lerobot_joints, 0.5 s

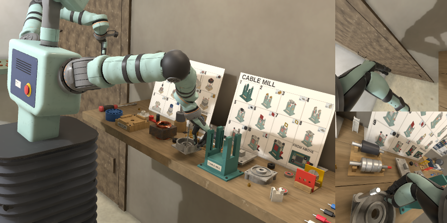R joints 93 90 -111 117 -137 71 -93, 439 -395 52, -13 16 -98, 65 -73 -21, 0, tips 13 33 104, 18 43 105, 5 44 105. L joints 131 84 -116 114 -133 105 -107, 483 350 262, 0 0 -100, -56 -83 0, 81, tips 13 10 103, 18 -89 104, 3 -90 105. Torso joints 251. Base. Camera -538 -1286 612, 64 70 -32, 75 -66 6
{"right_j1.pos": 93.5, "right_j2.pos": 90.2, "right_j3.pos": -110.7, "right_j4.pos": 117.2, "right_j5.pos": -137.5, "right_j6.pos": 71.5, "right_j7.pos": -93.4, "right_grip.pos": 0, "right_thumb_x.pos": 13.0, "right_thumb_y.pos": 33.2, "right_thumb_z.pos": 103.6, "right_index_x.pos": 17.6, "right_index_y.pos": 43.4, "right_index_z.pos": 105.1, "right_middle_x.pos": 4.6, "right_middle_y.pos": 43.6, "right_middle_z.pos": 104.7, "left_j1.pos": 130.6, "left_j2.pos": 83.7, "left_j3.pos": -116.1, "left_j4.pos": 114.3, "left_j5.pos": -133.1, "left_j6.pos": 104.6, "left_j7.pos": -106.6, "left_grip.pos": 100, "left_thumb_x.pos": 12.8, "left_thumb_y.pos": 10.4, "left_thumb_z.pos": 103.3, "left_index_x.pos": 17.8, "left_index_y.pos": -89.1, "left_index_z.pos": 104.2, "left_middle_x.pos": 3.4, "left_middle_y.pos": -89.6, "left_middle_z.pos": 105.2, "t1.pos": 250.7, "forward.pos": 0.0, "left.pos": 0.0, "turn_left.pos": 0.0}

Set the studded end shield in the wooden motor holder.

{"right_j1.pos": 94.8, "right_j2.pos": 90.9, "right_j3.pos": -110.3, "right_j4.pos": 118.1, "right_j5.pos": -136.7, "right_j6.pos": 73.4, "right_j7.pos": -94.5, "right_grip.pos": 0, "right_thumb_x.pos": 18.0, "right_thumb_y.pos": 66.6, "right_thumb_z.pos": 82.0, "right_index_x.pos": 14.9, "right_index_y.pos": 19.4, "right_index_z.pos": 90.9, "right_middle_x.pos": 4.5, "right_middle_y.pos": 32.0, "right_middle_z.pos": 97.3, "left_j1.pos": 130.6, "left_j2.pos": 83.8, "left_j3.pos": -116.1, "left_j4.pos": 114.3, "left_j5.pos": -133.1, "left_j6.pos": 104.6, "left_j7.pos": -106.7, "left_grip.pos": 100, "left_thumb_x.pos": 12.7, "left_thumb_y.pos": 10.3, "left_thumb_z.pos": 103.3, "left_index_x.pos": 17.8, "left_index_y.pos": -89.0, "left_index_z.pos": 104.3, "left_middle_x.pos": 3.4, "left_middle_y.pos": -89.5, "left_middle_z.pos": 105.2, "t1.pos": 250.8, "forward.pos": 0.1, "left.pos": 0.1, "turn_left.pos": 0.0}
